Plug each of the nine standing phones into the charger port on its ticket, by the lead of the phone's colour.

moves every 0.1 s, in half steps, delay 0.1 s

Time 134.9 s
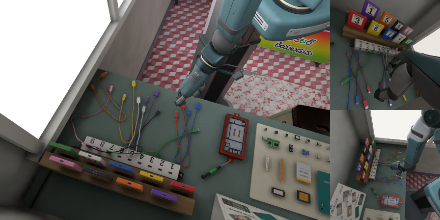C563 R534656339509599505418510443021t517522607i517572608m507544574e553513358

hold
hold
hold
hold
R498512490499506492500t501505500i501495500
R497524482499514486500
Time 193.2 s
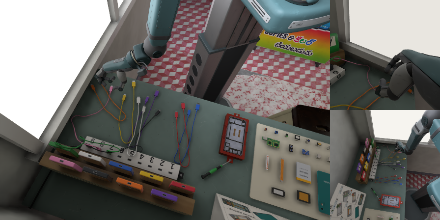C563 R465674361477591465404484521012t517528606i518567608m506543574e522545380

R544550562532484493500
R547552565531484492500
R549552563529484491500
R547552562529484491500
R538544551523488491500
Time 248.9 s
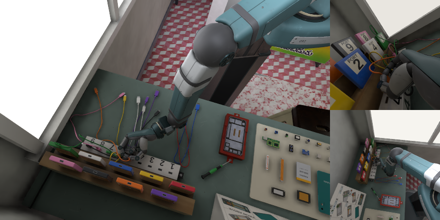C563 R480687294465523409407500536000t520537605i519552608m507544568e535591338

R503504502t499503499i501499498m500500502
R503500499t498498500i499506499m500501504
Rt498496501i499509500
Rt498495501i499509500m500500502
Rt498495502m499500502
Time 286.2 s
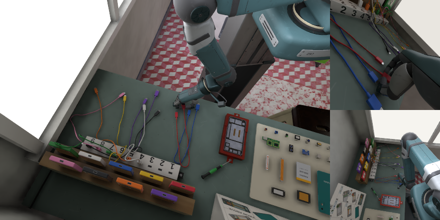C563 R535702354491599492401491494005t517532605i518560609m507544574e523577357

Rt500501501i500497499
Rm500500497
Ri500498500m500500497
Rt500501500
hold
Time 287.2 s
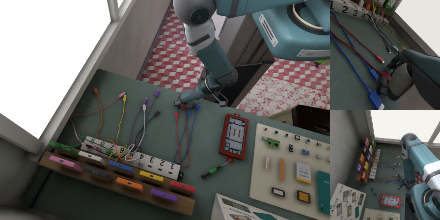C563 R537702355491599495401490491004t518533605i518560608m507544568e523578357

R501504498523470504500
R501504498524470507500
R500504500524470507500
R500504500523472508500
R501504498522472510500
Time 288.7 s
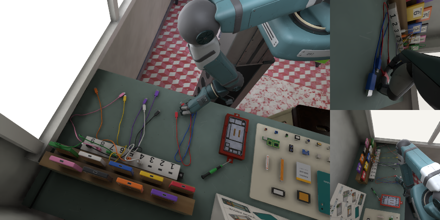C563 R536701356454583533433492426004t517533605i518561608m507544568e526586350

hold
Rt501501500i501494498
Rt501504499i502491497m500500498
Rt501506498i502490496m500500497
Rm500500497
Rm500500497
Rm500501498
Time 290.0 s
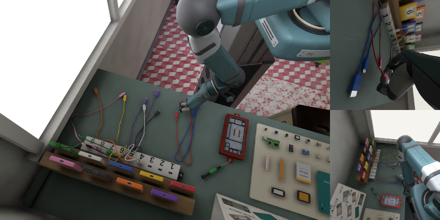C563 R530692355456584531429488431004t518533606i519560608m507545564e523572352

R413460503475526500500
R409466501474526501500
R408468503474526501500
R408470503474526501500
R411470502473524503500
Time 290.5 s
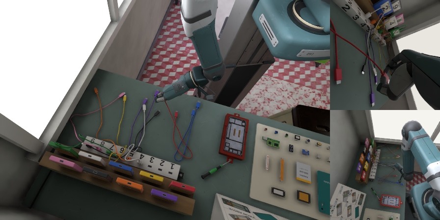C563 R506682356463591520414475455004t518533606i519559608m507545564e523554358

R419472497473522503500
R424472496471522502500
R432474494471522502500
R443478491470520504500
R455480486468518503500
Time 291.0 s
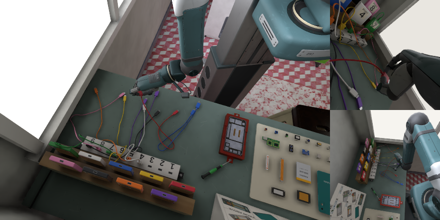C563 R486675354464593503408465482004t518533606i519559608m507545564e524547361

R467480481468518505500
R483484477468516505500
R498488471468514505500
R512490467466512504500
R523494467466510504500
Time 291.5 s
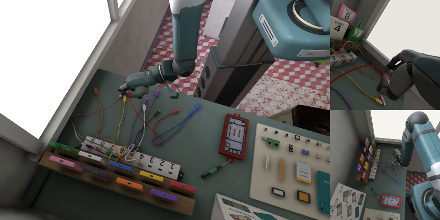C563 R480670347460589480408460507004t518533606i519559608m507545564e524547358

R533498466466510504500
R540502465464508503500t501507496m500500499
R550506464464506503500
R556508463464506503500
R564510460463504500500
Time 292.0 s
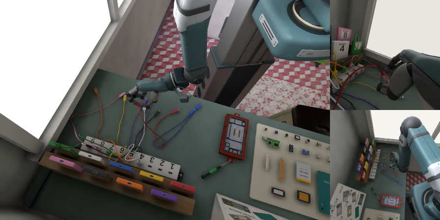C563 R491670337455578456411464527004t518533606i519559608m507545563e524555351

R567512460463502500500
R566516457463498500500
R562520452464496498500
R553526443464494498500
R539530435465492496500
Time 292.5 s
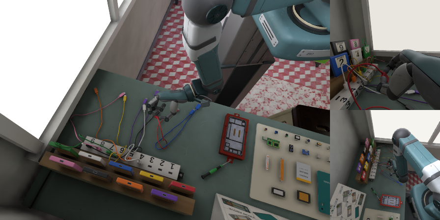C563 R507673325456560433410476537004t518533606i519559608m507545563e527571340

R518536423468488496500
R499540417472488496500
R490536428479490497500
R490526448488492498500
R494514474494496499500
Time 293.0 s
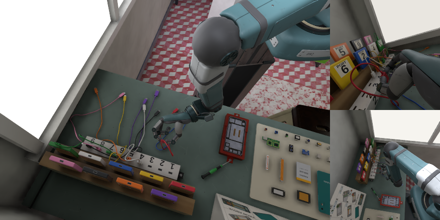C563 R510682305464541416407488534004t518533606i519559608m507545563e534582328

hold
hold
hold
hold
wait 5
R493504489497500501500
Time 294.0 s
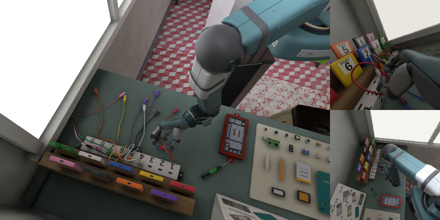C563 R509683303465540415406489533004t518533606i519559608m507545563e534583328

R483508477493498501500
R478512467492498502500
R475514463492496502500
R473512459492496502500t500508497i501490495
R474508460493496501500
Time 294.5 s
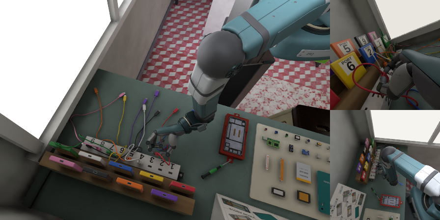C563 R504686295467534412406489531004t518533606i519559608m507545563e537587326

R479502468
R484500475500498500500
R492500486
hold
hold
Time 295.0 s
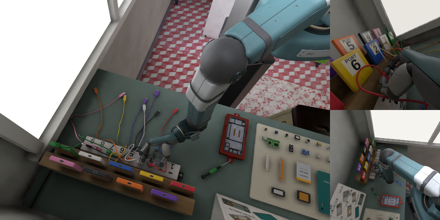C563 R500686288469532410405490529004t518533607i518559608m507545563e538587324

hold
R500498500500500500500
hold
R500500500
hold
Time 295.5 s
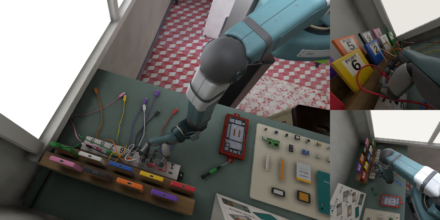C563 R500686288469532410405490529004t518533607i518559608m507545563e538587324

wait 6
R500502500
R502504501
R502506501
R500506500
R500506500
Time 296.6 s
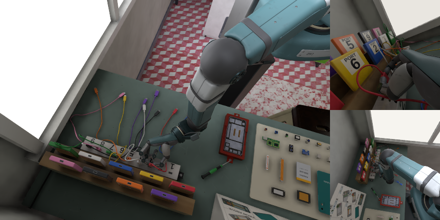C563 R500687288469532410405490529004t518533607i518559608m507545563e538588324

R500506500
R502506501
R502508501
R502508501
R502510501
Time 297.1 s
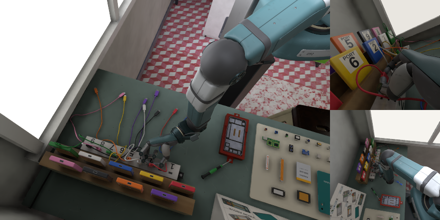C563 R500688289469532410405489529004t518533606i518559608m507545563e538589324

R501510498
R501510498
hold
hold
hold
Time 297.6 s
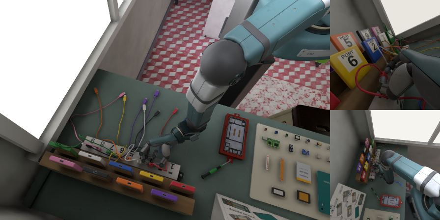C563 R500689289469532411405489530004t519533606i518559608m507545563e539590325

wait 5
R501502498t500509496i502490495
R500498500t500507497i502492496m500500502
Rt499503499i500498498m500499507
Rt499500500i500502499m500500508
Rt499499500i500503499
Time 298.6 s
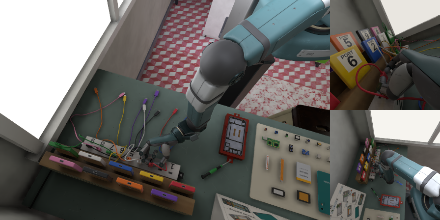C563 R500689289469532411405490530004t519533606i518559608m507544567e538590325

Rm500500503
Rt498498500i499504500m499500502
R501492498499500495500t499498500m499499503
R501484498497502489500m500500502
R502480497496502486500i500501500
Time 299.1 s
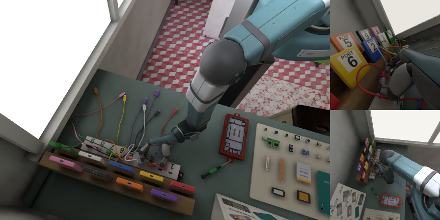C563 R500687289469532410405494530009t517530607i518564608m506544573e538587324

R504482498496502486500i500499500m500500501
R503490499
hold
hold
Rt500505500i500495500
hold
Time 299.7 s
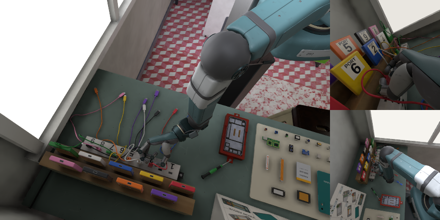C563 R501685289471533410405500531009t517530607i518564608m506544574e537583323

Ri500495500
Ri501495500
Rt500501500i500495500
Rt501502500i501495500
Rt501502500i501495500
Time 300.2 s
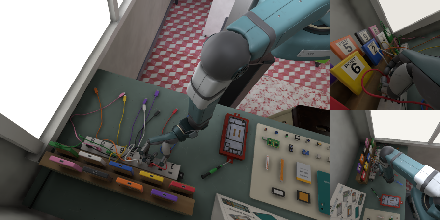C563 R501685289471533410405500531000t517535607i518556608m506544574e537583323

Rt500503500i501495500
Rt500503500i500499500
Rt500500499i500498499
Rt500506496i501492495m500500499
Rt501512492i502487491m500500497
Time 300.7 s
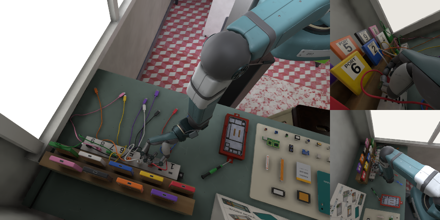C563 R501685289471533410405500531000t518537606i519553609m506544574e537583323

Rt502516490i504484488
R498500499t501511494i503488492m500500497
R495502497t500507497i501492495m500500497
R495504497t501506497m500500497
R494506499m500500497
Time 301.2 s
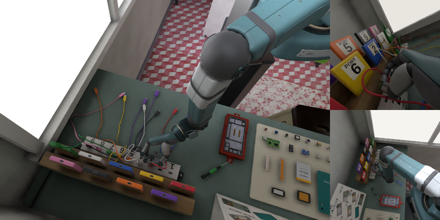C563 R500685288471532410405500531000t519538606i521552608m506544569e537583323

R496508500i499493496m500500497
R500512500t499503499i498496498m500500497
R502516501i498496497m500500499
R502520501t499504498i499495497m500500501
R502518501t499505497i500494496m500500502
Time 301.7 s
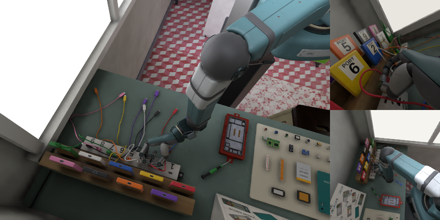C563 R499687288470532410405500531000t520537606i520552608m506544566e537585324

R502516501t498506497i500493496
hold
R504514500t499507497i501492495
hold
hold
R504506500i501493496
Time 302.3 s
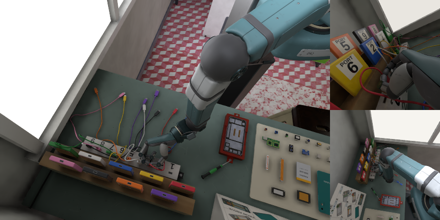C563 R499687288470532410405499531000t520537605i519552608m506544568e537585324

R504500500t498502499i500499498m500500502
R504500500t498497500i499506499m500501504
Rt499495501i499508499m500501504
R502500501i499508500m500500502
Rt499496501i499506501m500500502
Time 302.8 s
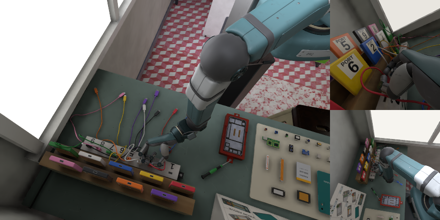C563 R500687288470533410405500531003t518534606i518559607m506545572e537585324

Rt500499500
R501500503m500500502
R508494523503502499500
R515484546507506499500i500499500m500499501
R522470559516504500500
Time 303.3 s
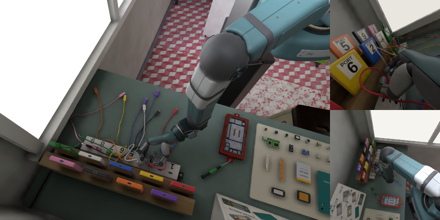C563 R501686292469534411406500533005t518533606i518563608m506544574e536582325

R525462560528502500500
R527458554535498499500i500499500
R525458549535496499500t499494500i499505500
R523458545533496498500
R521460544534494496500
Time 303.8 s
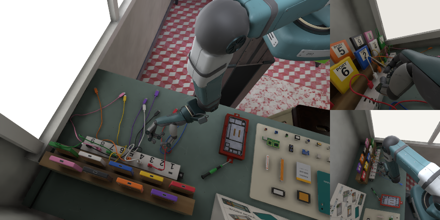C563 R508675309470559425405491531011t517529606i517565608m506543574e531564331

R520462541535492495500
R520462541535492495500
R522464542533490494500
R521468544533490494500
R521470544532490493500
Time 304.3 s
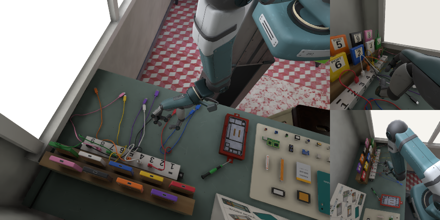C563 R513667320478580444403487521013t517527606i517567608m506543574e530544337

R521472544532488493500
R521476544531488490500
R520478546532486488500
R520480546532486488500
R522482547530484487500
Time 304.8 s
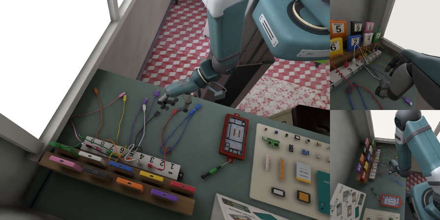C563 R520660334492595470400492504013t517527606i517567608m506543574e534528346

R522484547529484486500
R521484549527484485500
R521484549527484485500
R521486549525482484500
R516490541520484486500
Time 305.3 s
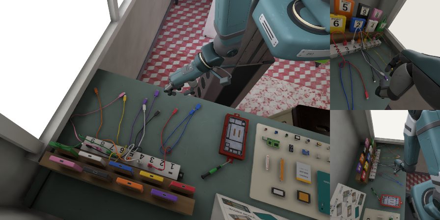C563 R526657347506600493401505490013t517527606i517567608m506543574e539515355

R513492530513490489500
R506496517507494495500
hold
R499500502501500498500
hold
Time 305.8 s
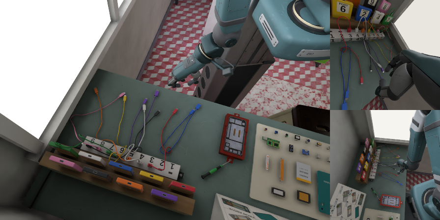C563 R529655353512599502402512484013t517527606i517567608m506543574e541512358

hold
R500526504495508504500
R500552509491518508500
R505574515487526511500
R514584520483530513500
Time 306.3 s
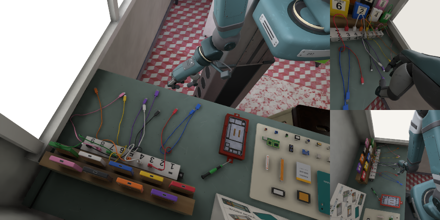C563 R528663354509600497401508492013t517527606i517567608m506543574e532525359

R528586520483532513500
R538582522482530515500
R550578522482530515500
R562572521480530514500
R573562521480530514500
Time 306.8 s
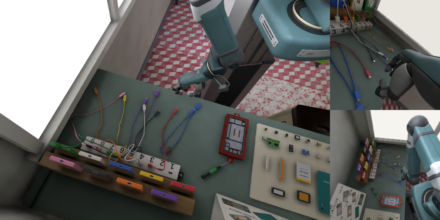C563 R539687359491597478403496523013t517527606i517567608m506543574e522565364

R581552519482528515500
R571538513483524513500
R554524510488518509500
R529510505
R511504501499502502500
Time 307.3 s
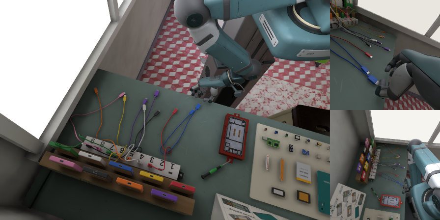C563 R555695362477592469409491541013t517527606i517567608m506543574e526593369

hold
hold
R495502493497498501500
R490504485494498503500
R485506478491498504500
